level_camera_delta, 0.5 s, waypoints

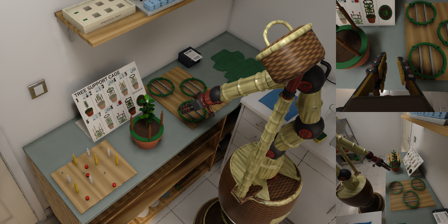R 168 1251 1145, -45 80 40, 68 2 73, 25. Camera 1463, 5 75 66, 100 -6 0

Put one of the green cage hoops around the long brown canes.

R582518590496506494500
